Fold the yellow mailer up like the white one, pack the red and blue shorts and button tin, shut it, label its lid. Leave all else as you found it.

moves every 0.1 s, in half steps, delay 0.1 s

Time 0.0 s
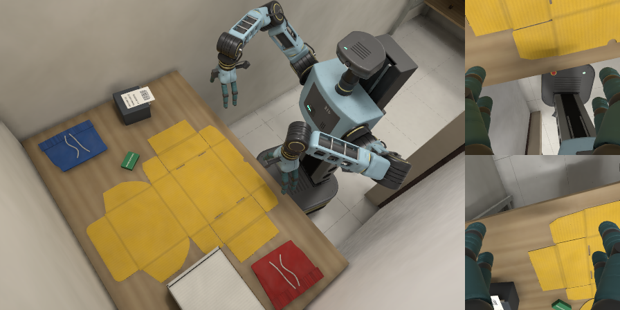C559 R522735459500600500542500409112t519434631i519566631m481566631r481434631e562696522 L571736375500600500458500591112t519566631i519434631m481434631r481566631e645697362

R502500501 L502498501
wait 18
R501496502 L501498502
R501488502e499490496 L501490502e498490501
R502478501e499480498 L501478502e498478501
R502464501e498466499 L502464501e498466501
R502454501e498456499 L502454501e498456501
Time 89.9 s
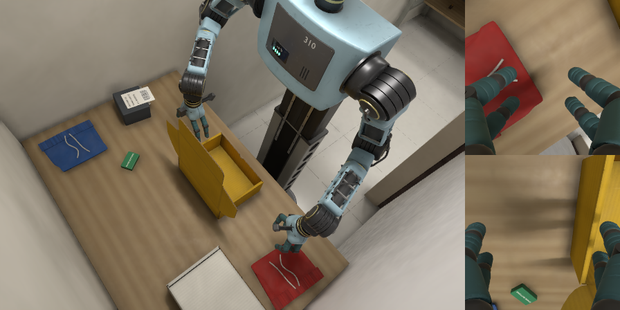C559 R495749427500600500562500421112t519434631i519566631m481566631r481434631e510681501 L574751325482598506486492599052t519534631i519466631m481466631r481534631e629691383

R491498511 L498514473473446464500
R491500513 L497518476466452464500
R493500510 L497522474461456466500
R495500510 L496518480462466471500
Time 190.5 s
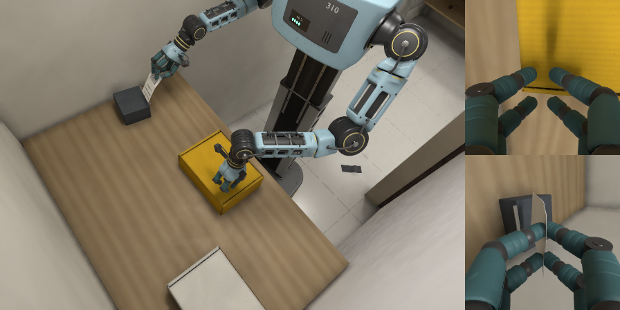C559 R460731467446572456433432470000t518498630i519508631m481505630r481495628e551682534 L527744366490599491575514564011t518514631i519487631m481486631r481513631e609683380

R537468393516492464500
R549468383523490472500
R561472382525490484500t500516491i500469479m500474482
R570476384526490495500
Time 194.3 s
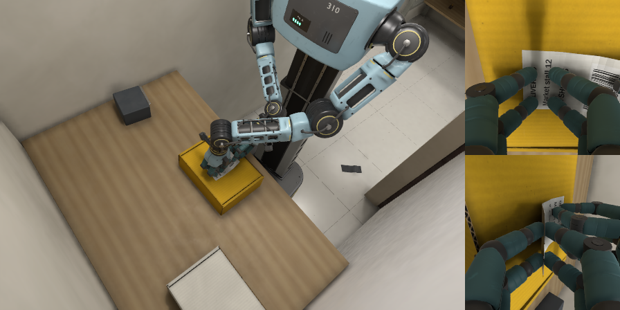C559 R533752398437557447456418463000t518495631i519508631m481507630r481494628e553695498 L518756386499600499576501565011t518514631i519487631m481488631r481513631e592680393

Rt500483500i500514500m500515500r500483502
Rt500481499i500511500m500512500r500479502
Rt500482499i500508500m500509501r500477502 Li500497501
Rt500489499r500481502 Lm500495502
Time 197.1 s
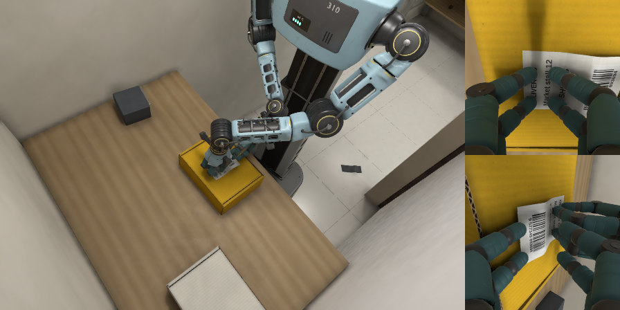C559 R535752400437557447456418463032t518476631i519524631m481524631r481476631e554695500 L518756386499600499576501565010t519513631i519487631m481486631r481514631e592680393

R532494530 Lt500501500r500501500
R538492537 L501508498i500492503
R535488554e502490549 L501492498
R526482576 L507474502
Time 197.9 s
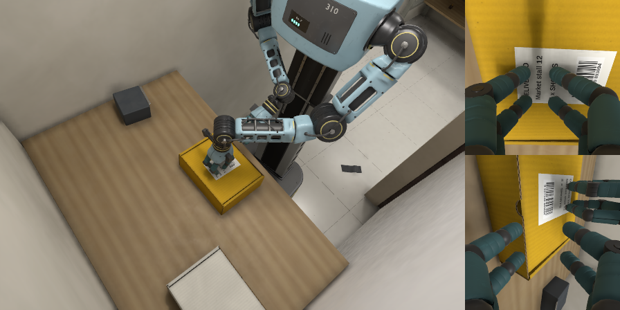C559 R541746421440561448454421460040t518472631i519528631m481528631r481472631e553689522 L524753390499600499576501565018t519514631i519481633m481481633r481514631e601685392

R466462575509500489500 L520530517m500504499
L506514507502500499500t500499500
L510488507
L520476513i500501500
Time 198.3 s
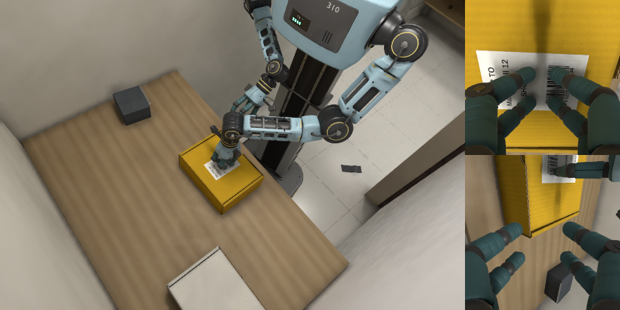C559 R536741433444567451449426456040t518472631i519528631m481528631r481472631e549684531 L527756394499600499576501565012t519514631i519485631m481485631r481514631e603687392

L527488519
L528514523
L520524517
L511512509
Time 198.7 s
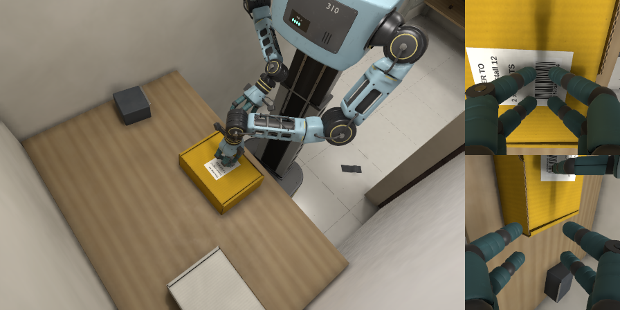C559 R536741433444567451449426456040t518472631i519528631m481528631r481472631e549684531 L531755397500600500576500565011t519513631i519486631m481486631r481514631e607689393

L502470501
L499442498
L499440496
hold
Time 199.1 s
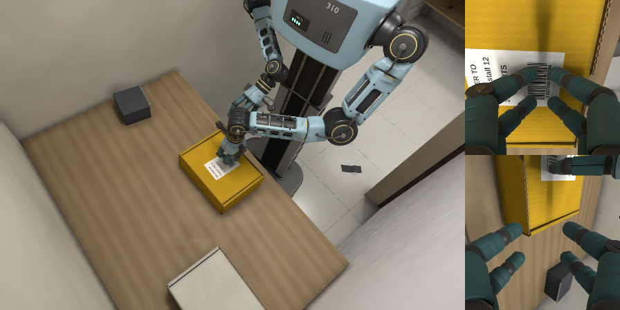C559 R536741433444567451449426456040t518472631i519528631m481528631r481472631e549684531 L531750397500600500576500565011t519513631i519486631m481486631r481514631e608688392

hold
L501496502
L501498502
hold
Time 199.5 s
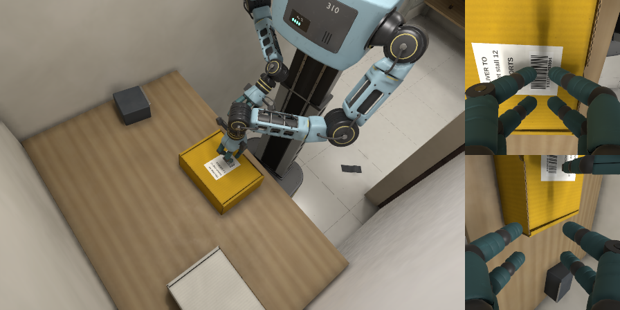C559 R536741433444567451449426456040t518472631i519528631m481528631r481472631e549684531 L531748397500600500576500565011t519513631i519486631m481486631r481514631e608688391

hold
R502498501
R505498503
R506498505
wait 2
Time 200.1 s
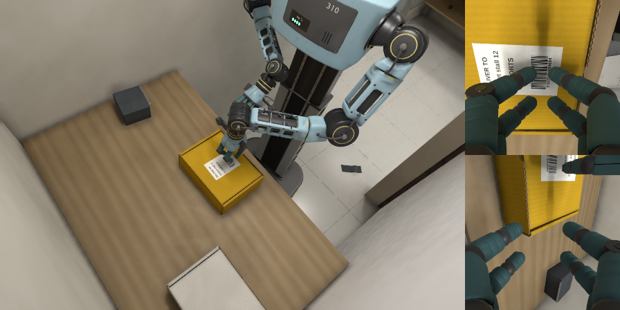C559 R537740433444567451449426456040t518472631i519528631m481528631r481472631e549684531 L531748397500600500576500565011t519513631i519486631m481486631r481514631e608688391

hold
R491498505t500494500i500506500m500506500r500494500 L523484472t500506500i500494500m500494500r500506500
R478496509t500482500i500518500m500518500r500482500 L548468444t500518500i500482500m500482500r500518500
R467494510t500480500i500520500m500520500r500480500 L566456420t500529500i500471500m500471500r500529500
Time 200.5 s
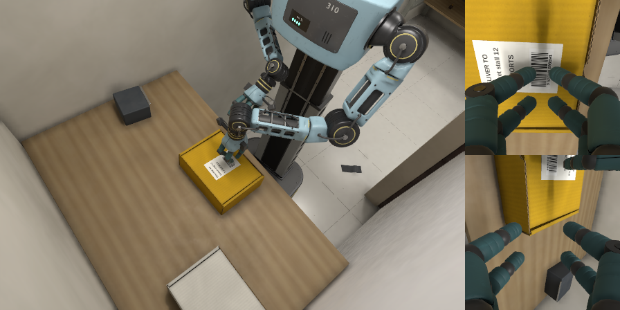C559 R535740434444567451449426456051t518466632i519533631m481533631r481467631e548683532 L534745394500600500576500565022t519519631i519482631m481481631r481518631e611688389

R465492510 L573454414t500529500i500470500m500470500r500530500
R465492510 L574452412
R464492513 L572452412
R464494513 L573452414
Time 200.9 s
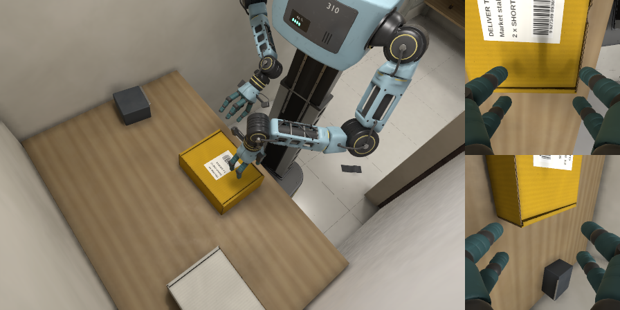C559 R529739435444567451449426456081t518452631i519548631m481548631r481452631e544682534 L546737379499600500576501565078t519547631i519454631m481453632r481546632e623687381

R464494513 L573454414e563474452
R464494513 L573454414t500501500
R465494510 L568454418
R477494507 L548466442
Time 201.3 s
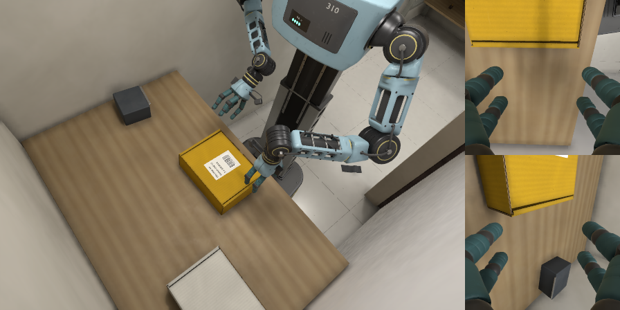C559 R523738437444567451449426456081t518451631i519548631m481548631r481452631e540681536 L558730364499600500576501565080t519548631i519452631m481452631r481548631e634683374

hold
L508496493
R499500504
Re493500498
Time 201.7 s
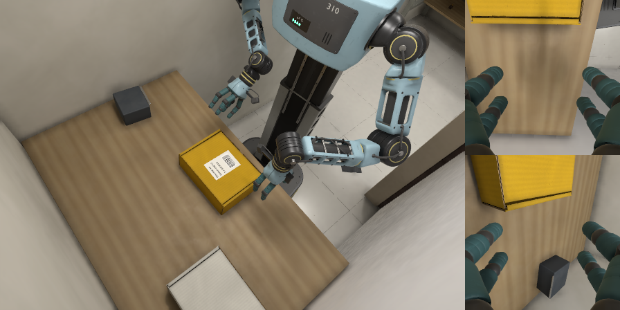C559 R521738437444567451449426456081t518451631i519548631m481548631r481452631e539680537 L561728360500600500576500565080t519549631i519452631m481452631r481548631e636681372

hold
hold
hold
hold
hold
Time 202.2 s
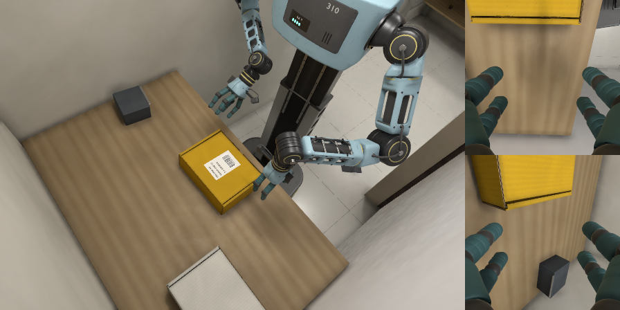C559 R521738438444567452449426456081t518451631i519548631m481548631r481452631e538680537 L561728360500600500576500565080t519549631i519452631m481452631r481548631e636681372

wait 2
R479484506
R453470512
R434458517
R432458518
R453470512
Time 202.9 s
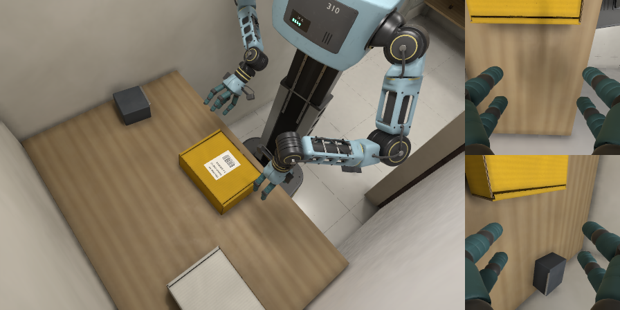C559 R513733439444567451449426456081t518451631i519548631m481548631r481452631e532677540 L561728360500600500576500565080t519549631i519452631m481452631r481548631e636681372

L501498502
hold
hold
R502498501
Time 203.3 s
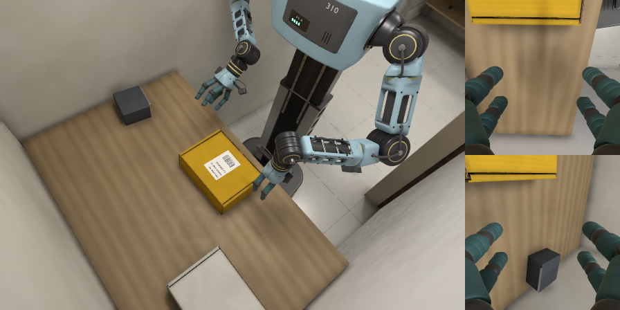C559 R509730440444567451449426456081t518451631i519549631m481548631r481452631e530676541 L561728360500600500576500565080t519549631i519452631m481452631r481548631e636681372

hold
hold
hold
hold
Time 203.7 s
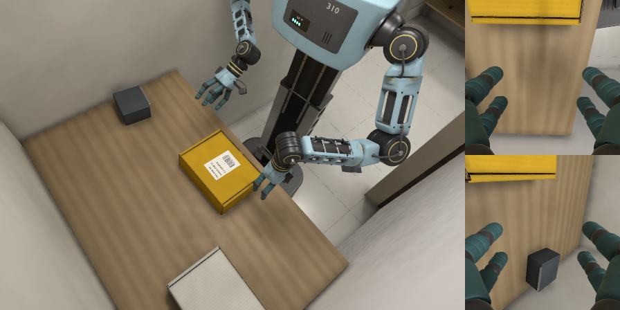C559 R509730440444567451449426456081t518451631i519549631m481548631r481452631e530676541 L561728360500600500576500565080t519549631i519452631m481452631r481548631e636681372

hold
hold
hold
hold
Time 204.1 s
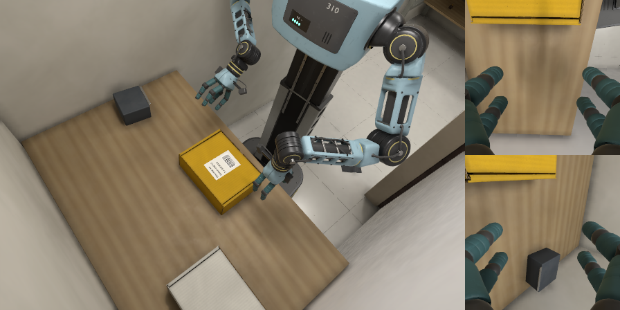C559 R509730440444567451449426456081t518451631i519549631m481548631r481452631e530676541 L561728360500600500576500565080t519549631i519452631m481452631r481548631e636681372

done
